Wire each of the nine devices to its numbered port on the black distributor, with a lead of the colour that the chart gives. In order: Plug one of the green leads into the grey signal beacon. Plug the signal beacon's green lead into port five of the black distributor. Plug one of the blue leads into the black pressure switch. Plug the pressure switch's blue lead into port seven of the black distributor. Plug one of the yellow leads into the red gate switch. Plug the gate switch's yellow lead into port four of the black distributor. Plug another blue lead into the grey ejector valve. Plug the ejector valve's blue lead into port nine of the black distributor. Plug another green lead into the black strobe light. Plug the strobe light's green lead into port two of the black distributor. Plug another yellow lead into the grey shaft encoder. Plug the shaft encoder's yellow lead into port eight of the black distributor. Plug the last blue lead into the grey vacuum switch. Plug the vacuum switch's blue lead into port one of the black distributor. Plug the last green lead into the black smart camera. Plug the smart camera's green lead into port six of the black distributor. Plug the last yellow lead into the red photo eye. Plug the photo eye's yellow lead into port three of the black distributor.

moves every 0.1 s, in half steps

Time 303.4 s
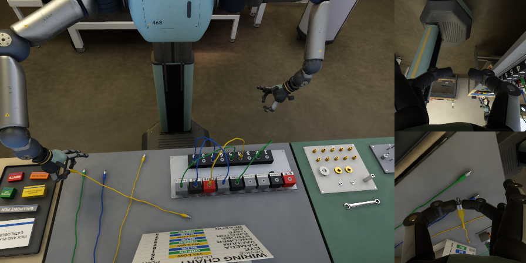C556 R382737362523596513541479588006t500485628i523579645m500509629r477578645e363627415 L599736457446584502501503400024t500522629i523398629m500480630r477397629e629611498

R505466515508534488500
R505466515506534489500
R505466515505534487500
R505466515504536487500
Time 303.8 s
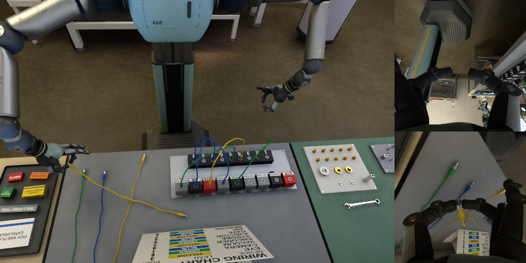C556 R384730365535593509561470574006t500485628i523579645m500509630r477578645e356625422 L599736457446584502501503400024t500522629i523398629m500480630r477397629e629611498

R505466515504536487500
R505466515503534485500 L494498499t500502500m500498500
R505466515501534485500 L460496486500496500500t500504500m500496500
R505466515499534486500 L423494471500492498500
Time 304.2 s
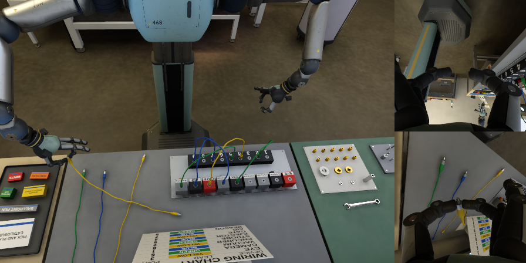C556 R385723368545590500575463555006t500485628i523579645m500509630r477578645e349623432 L594736455446584501503503400028t500524629i523398629m500478630r477397629e629611497

R505464515501534485500 L405494466500490498500
R506464517503534485500 L401492465500488500500
R507464517505532485500 L405492464498488500500
R510462518507530484500 L407492464498490498500
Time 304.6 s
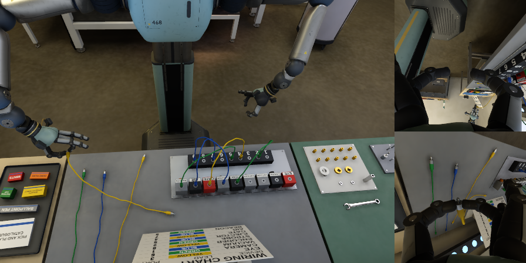C556 R387715371553584491582453534006t500485628i523579645m500509630r477578645e344619444 L573735447447585496511502401032t500525629i523398629m500476630r477397629e629613494

R510458518511528482500 L405494464500490498500
R508456519513526481500 L403494464500488500500
R510456520516524480500 L403492464498488500500
R511454522520522480500 L403492464498490500500
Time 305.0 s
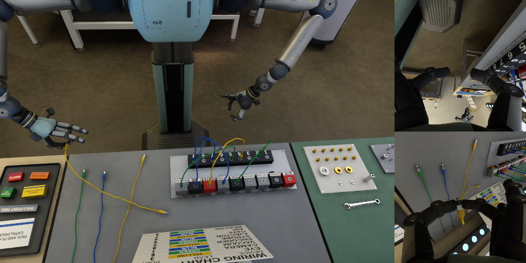C556 R389706375562578488579439511006t500485628i523579645m500509630r477578645e341616452 L552733438448585492519502402032t500525629i523398629m500476630r477397629e630619484

R511454522522518479500 L407492466500490500500e492534428
R513452522524516479500 L407492466500488498500e486536419
R513450524524514479500 L407492464498488498500
R511450524526514478500 L405494466500490500500
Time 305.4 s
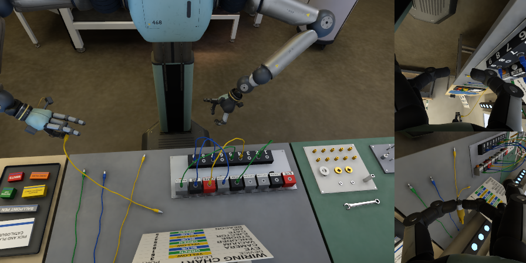C556 R392695379572569494569428490006t500485628i523579645m500509630r477578645e340614455 L531732430450586487528502404032t500526629i523398629m500476630r477397629e627627467

R511448524526514476500 L405492466500490500500
R511448526528514476500 L403492464498490500500
R513450526528514476500 L405492466498490498500e446542403
R515450525526514476500 L405492464500488498500e435540401
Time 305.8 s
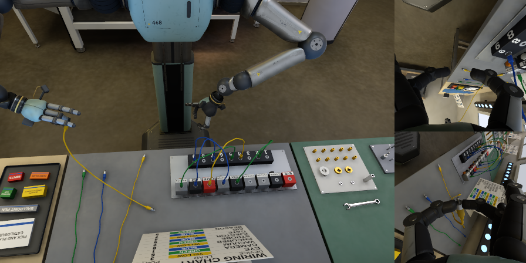C556 R395684384582556498553422467006t500485628i523579645m500509630r477578645e340612458 L510731422452586483535501406032t500526629i523398629m500476630r477397629e617637447

R513450526526514476500 L407492464500488500500e428536408
R513450526526514476500 L407492466500490500500e421532414
R513450526526514476500 L409492463498490498500e414528417
R516450527526514476500 L412492461498490498500e411522424
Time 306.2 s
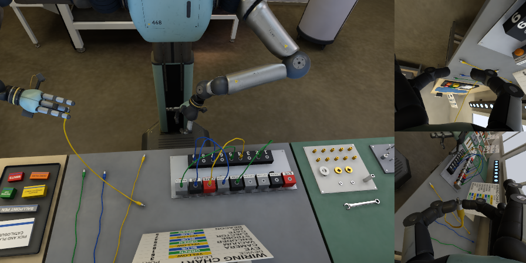C556 R397673389591542498535423447006t500485628i523579645m500509630r477578645e339610465 L490729413454586479543501410032t500526629i523398629m500476630r477397629e600645427

R514450528526516476500 L421492453500490500500
R513448526526516476500e497500546 L430494445500488500500
R513450524526514476500 L443494438500488500500
R510450520526514476500 L451494430500490500500
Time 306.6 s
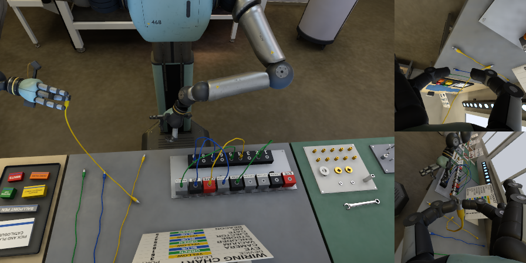C556 R400662394596526494515431429006t500485628i523579645m500509630r477577645e338609475 L475729400456586475550501413032t500526629i523398629m500476630r477397629e583647416

R506452517526514478500 L458494423500490498500
R503450514526514476500 L461494418500490498500
R501450514526516476500 L461494416500490500500
R500454512524514479500 L465494426500490500500
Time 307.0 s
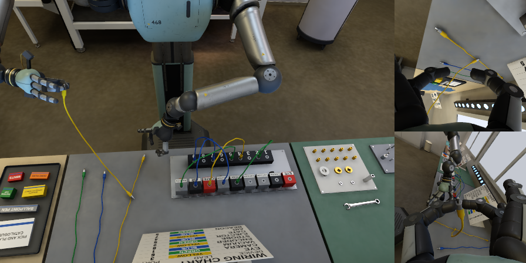C556 R400651397598512487496446416006t500485628i523579645m500509630r477577645e339611485 L466728382458587473556501417032t500526629i523398629m500476630r477397629e571646409

R502470510515508485500 L478494453
R503488505505504495500 L495496487498498500500
hold
R504498501500500500500
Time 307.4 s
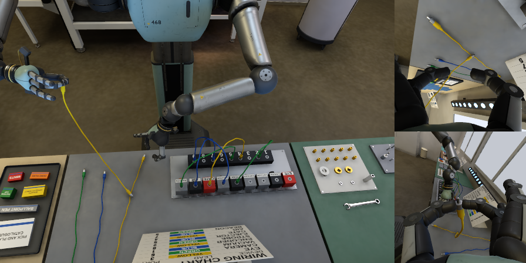C556 R400649397598509485491450414006t500485628i523579645m500509630r477577645e340614490 L464727377459587471558500418032t500526629i523398629m500476630r477397629e567646408

hold
R500498502
hold
L500498502
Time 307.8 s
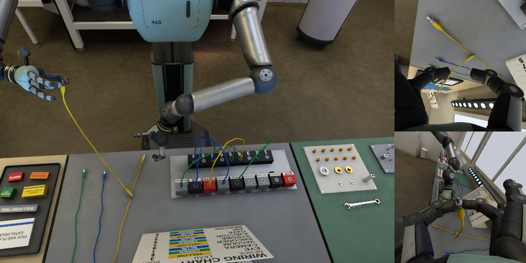C556 R400649397599508485491450414006t500485628i523579645m500509630r477578645e340614490 L464728378459587471558500418032t500526629i523398629m500476630r477397629e567646408

hold
hold
hold
hold
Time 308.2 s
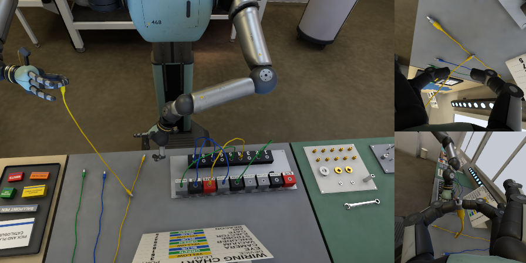C556 R400649397599508485491450414006t500485628i523579645m500509630r477577645e340614490 L464728378459587471558500418032t500526629i523398629m500476630r477397629e567646408

R530486476503496504500
R557476450505494505500
R569472439506492507500
R567472439506492507500
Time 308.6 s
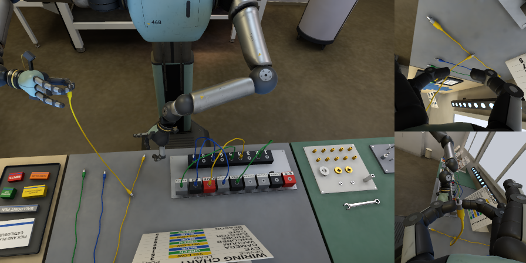C556 R411645386599513491498453412006t500485628i523579645m500509630r477577645e339614479 L464728377459587471558500418032t500526629i523398629m500476630r477397629e567646408

R567470439506494507500
R566470442507494507500
R568470443507492507500
R568472443505492505500
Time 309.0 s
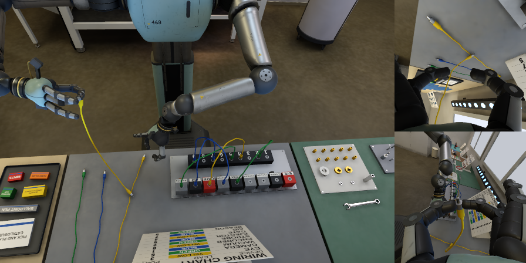C556 R425639373598518498506458409006t500485628i523579645m500509630r477577645e339612460 L464727378459587471558500418032t500526629i523398629m500476630r477397629e567646408

R568472441505494505500
R567470439506494507500
R568470441506494507500
R566472444506494507500
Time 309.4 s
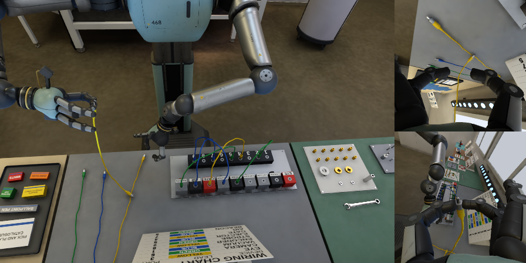C556 R440633360597523504513463408006t500485628i523579645m500509630r477577645e345608440 L464728377459587471558500418032t500526629i523398629m500476630r477397629e567646408

R563472447507494505500
R558468452505494505500e544476424
R539466470503496504500e531476451 Le497494495
R518460488
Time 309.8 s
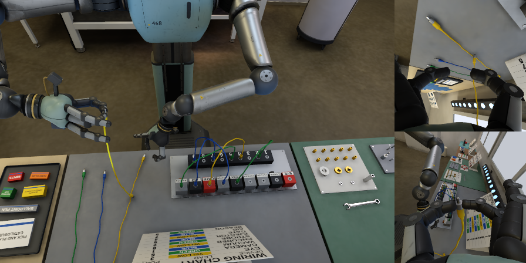C556 R450627350596526510518467407006t500485628i523579645m500509630r477577645e353603425 L464728377459587471558500418032t500526629i523398629m500476630r477397629e567646407

R504460501
R499462506
R502476512
R506490517
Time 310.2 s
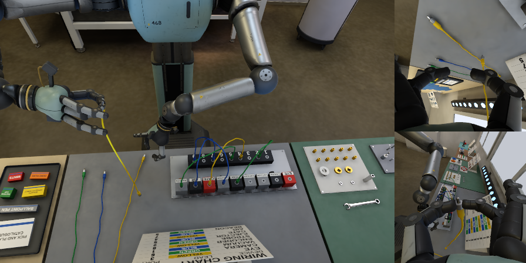C556 R450621352596526509518467407006t500485628i523579645m500509630r477577645e353601426 L464727378459587471558500418032t500526629i523398629m500476630r477397629e567645407

R506496519
R506498521
R506498521
R504498522
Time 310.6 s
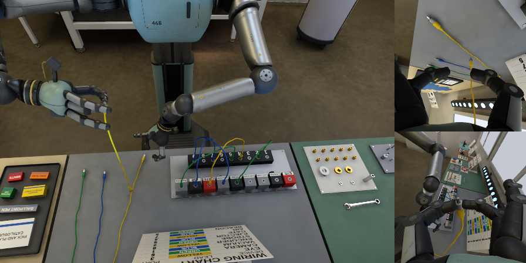C556 R451621355596525509517467407006t500486628i523579645m500509630r477578645e351602428 L464728377459587471558500418032t500526629i523398629m500476630r477397629e567645407

R504498522
R506498521
R506498521
R506498519
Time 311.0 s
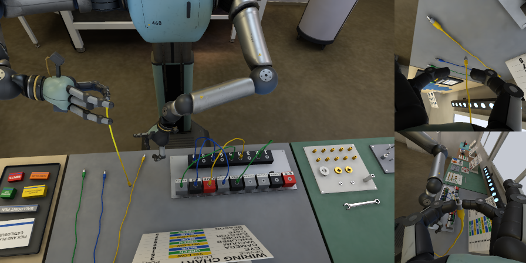C556 R451621359596526509517467407006t500486628i523579645m500509630r477577645e350603431 L464728377459587471558500418032t500526629i523398629m500476630r477397629e567645407

R506498519
R504498522
R504498522
R506500519
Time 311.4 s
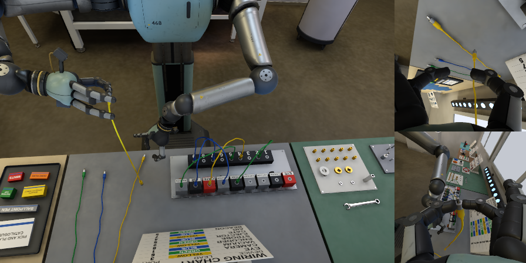C556 R452621363596525509517467407006t500486628i523579645m500509630r477578645e348603433 L464728377459587471558500418032t500526629i523398629m500476630r477397629e567645407

R505512513
R504524507 L500502500
R502530502 L491518487500496500500
R505528503 L480536473498492500500
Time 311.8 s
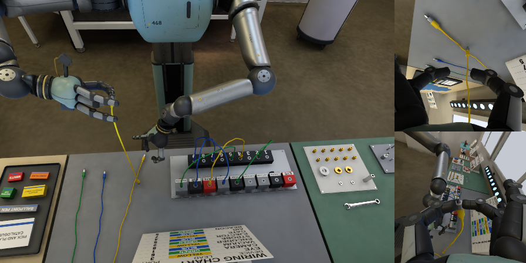C556 R452626364596525509517467407006t500486628i523579645m500509630r477577645e348605434 L462730375460587470559500419032t500525629i523398629m500476630r477397629e565646407

R512516510 L477546468498490502500
R520504518 L475546468498490502500
R527496523e500492500 L477544468498490502500
R527494523e504494497 L477544468498490502500
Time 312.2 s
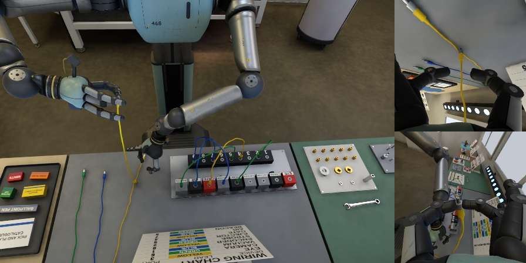C556 R456628367596526509518467407006t500486628i523579645m500509630r477577645e347605434 L457741368461586467565500424032t500526629i523398629m500476630r477397629e557652408

R517496515 L480544471498492500500
L480540473496492501500
L482542479498490502500
L482536483498492502500
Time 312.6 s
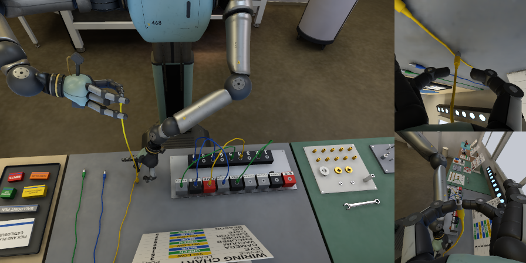C556 R457627368596525509518467407006t500486628i523579645m500509630r477577645e347605434 L452751362462585464570500429032t500526629i523398629m500476630r477397629e547657410

L490520492498496500500
L500504498498498500500
hold
L503498504
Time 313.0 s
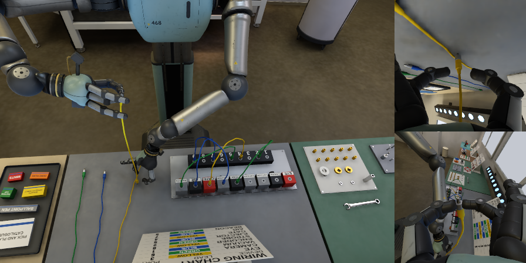C556 R457627368596526509518467407006t500486628i523579645m500509630r477577645e347605434 L451752361463585462571500430032t500526629i523398629m500476630r477397629e545658411

R503498504
hold
R503498504
R505498505
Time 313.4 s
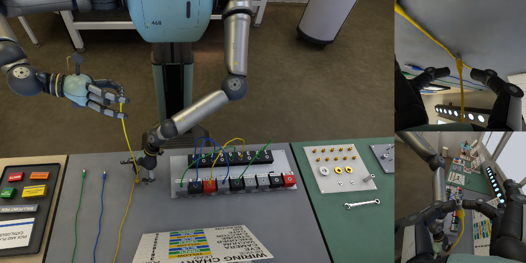C556 R457627368596525509518467407006t500486628i523579645m500509630r477577645e347605434 L451752361463585462571500429032t500526629i523398629m500476630r477397629e544658411

hold
hold
hold
L495510495502490510500
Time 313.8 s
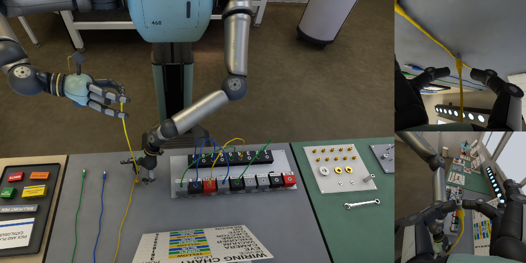C556 R458627368596525509518467407006t500486628i523579645m500509630r477577645e347605434 L451753361462585462572501430032t500526629i523398629m500476630r477397629e545658411

L488522490504480518500
L484526489504476520500
L485522489502478520500
L493512493500486512500
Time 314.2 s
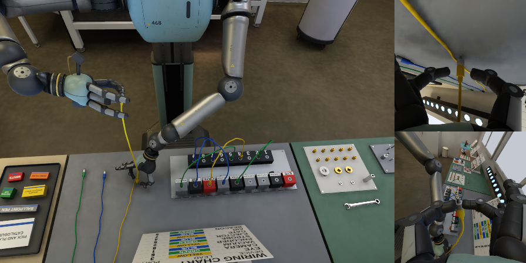C556 R458627368596525509518467407006t500486628i523579645m500509630r477578645e347605434 L447758358458580458581513443032t500526629i523398629m500476630r477397629e542664415

hold
hold
Lt500497500m500502500
L502498502t500493500m500505500
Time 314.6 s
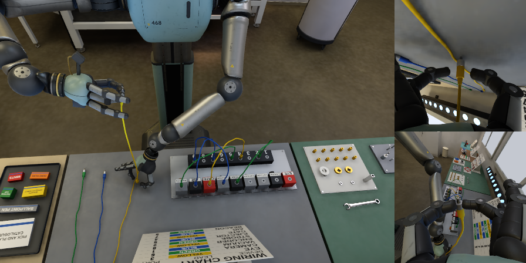C556 R458627368596525509518467407006t500486628i523579645m500509630r477577645e347605434 L447758358458580457582513444030t500525629i523398629m500477630r477397629e542665416

Lt500494500
Lm500505500
Lm500505500
Lt500498500m500505500
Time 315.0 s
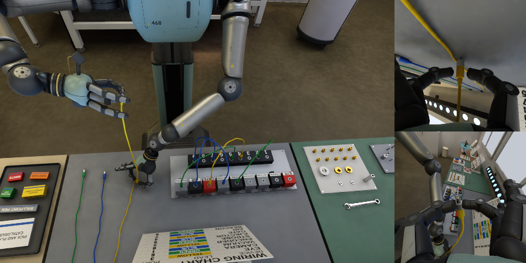C556 R458627368596525509518467407006t500486628i523579645m500509630r477577645e347605434 L447758358457580457582513444019t500520629i523398629m500483630r477397629e542665416

Lt500498500m500505500
Lt500497500m500505500
Lt500496500m500505500
Lt500496499m500505500
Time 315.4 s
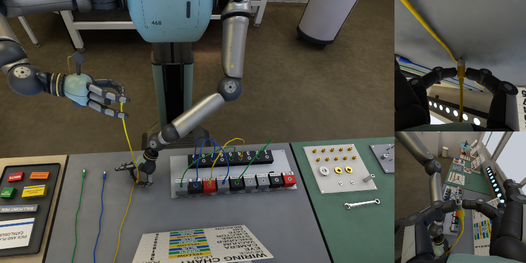C556 R458627368596525509518467407006t500486628i523579645m500509630r477577645e347605434 L447758358457580457582513444011t500517630i523398629m500488631r477397629e542665416

Lt500496499m500505500
Lt500498498m500505497
Lt500491494i500505504m500515490r500503502
Lt500485490i500506505m500523482r500506505
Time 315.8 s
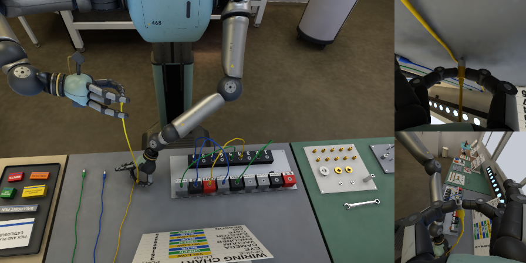C556 R458627368596525509518467407006t500486628i523579645m500509630r477577645e347605434 L447758358458580457582513444007t500515628i523400631m500490630r477399631e542665416

Lt500484489i500506505m500524481r500508507
Lt500483490i500506505m500525481r500507505
Li500506505m500526481r500505504
Li500507505r500504503
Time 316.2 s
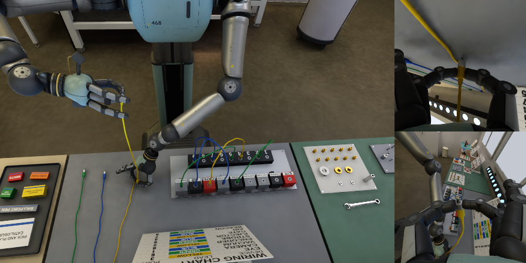C556 R458627368596525509518467407006t500486628i523579645m500509630r477577645e347605434 L447758358458580457582513444007t500514628i523406637m500490630r477408638e542665416

Li500507504m500526480r500505503
Li500505503r500503502
R502494502t500516490i500499500m500476483 L500492502i500506503
R498476500 L502458498500504500500i500507504r500503501
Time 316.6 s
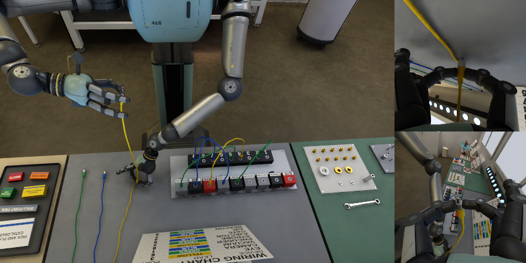C556 R458627368596525509518467407006t500486628i523578645m500509630r477577645e347605434 L447757358457580458581513443007t500514628i523414641m500490630r477412640e542665416

R494456499500502498500 L503424493500508500500e527462472
R494448499501502496500 L505408493500510498500i500506503m500526479
R494446501501502494500 L503404493500510498500r500505502
R492448500 L503406493500510500500i500503501r500506503
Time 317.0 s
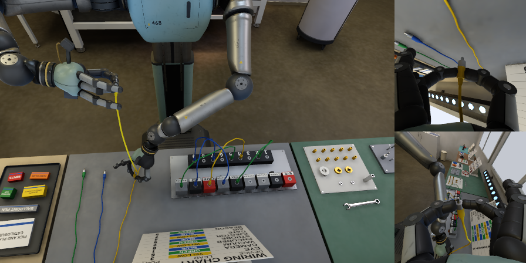C556 R456616367597522508515467407006t500486628i523578645m500510630r477577645e347604436 L447737356455580460577513438007t500514628i523420644m500490630r477417643e548657410

R492448500499502496500 L503408493500510500500
R494448499501502496500 L504408491500508498500
R494448499501502494500 L502408491500510498500e505448474
R494448499499502494500 L502406491500510498500
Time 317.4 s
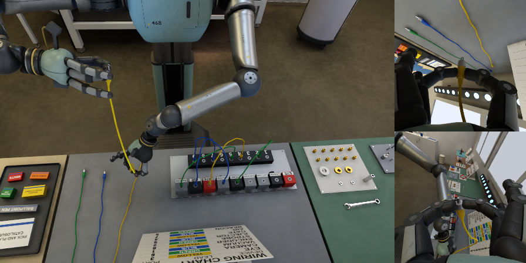C556 R454605366598519506512467407006t500486628i523578645m500510630r477578645e346603437 L448718353453580463572512432007t500514628i523422645m500490630r477421645e553647405

R494448499499502496500 L503406493502510498500
R494446499501502496500 L503408493502510498500
R494448499501502496500e502490498 L503408493500510500500
R494448499499502496500e504486497 L503408493500508500500
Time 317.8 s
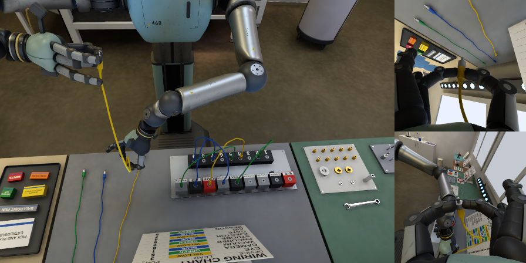C556 R451593365599516505510467406006t500486628i523578645m500510630r477578645e346601437 L448698351451581467567511427007t500514628i523422645m500490630r477421645e554636401

R494450501499502496500 L503412493500508498500
R498470500 L502446498
R500488502 L500480500
R503498504500500498500
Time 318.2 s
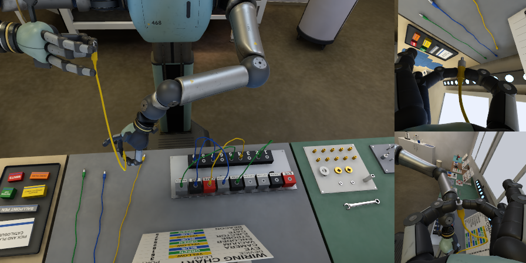C556 R451588365599514504509466406006t500486628i523578645m500510630r477578645e347600437 L448689350451581468565510425007t500514628i523422645m500490630r477421645e553629399

L502498502
hold
R503498504
hold
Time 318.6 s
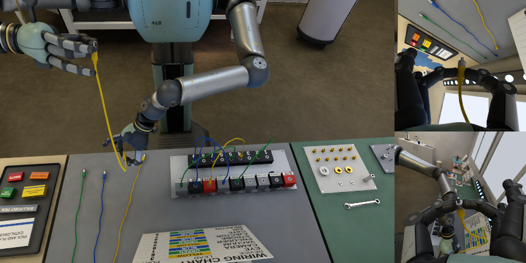C556 R451588365599514504508466406006t500486628i523578645m500510630r477577645e347600437 L448688350451581468565510425007t500514628i523422645m500490630r477421645e553629399

L503498504
L505496503
hold
hold
hold
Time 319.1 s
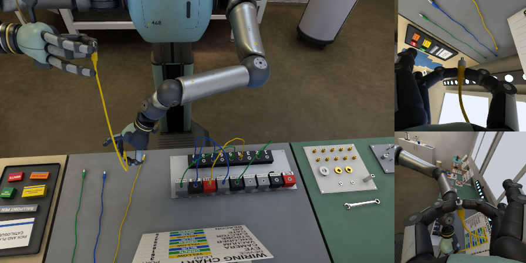C556 R451588365599514504508466406006t500486628i523578645m500510630r477577645e347600437 L448688350451581468565511425007t500514628i523422645m500490630r477421645e554629399

Lt500484491i500501500m500527478r500501500 B500504500
B501517500
R507498505500500502500 L505498503 B501533500
R519496504 B501543499
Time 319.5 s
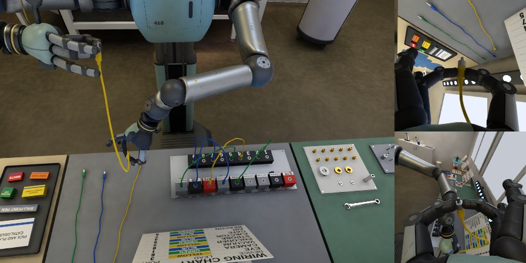C556 R455589365599513504508466406006t500486628i523578645m500510630r477578645e354600437 L453689351452582469565510425007t500514629i523423645m500490630r477422645e561629400

B502542500
B502532500
B500516500
hold
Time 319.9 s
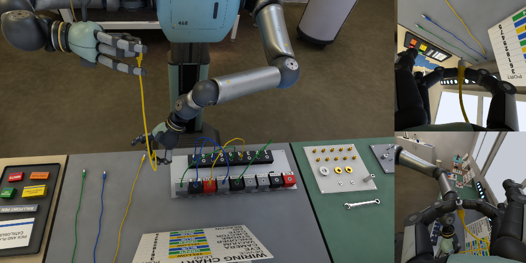C556 R476588366599515504509467406006t500486628i523578645m500510630r477577645e368600439 L472688352450581469565511425007t500514629i523423645m500490630r477422645e575629400

Rm500475482
hold
hold
hold
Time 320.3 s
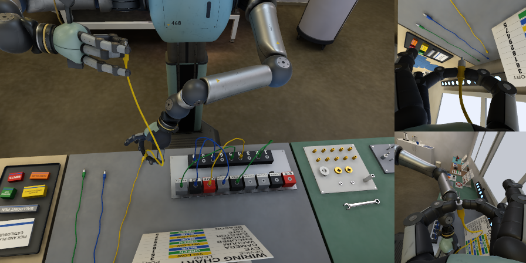C556 R468589366599514504508467406006t500486628i523578645m500510630r477578645e366600439 L466689352451581469565510425007t500514629i523423645m500490630r477422645e573629400

hold
hold
hold
hold
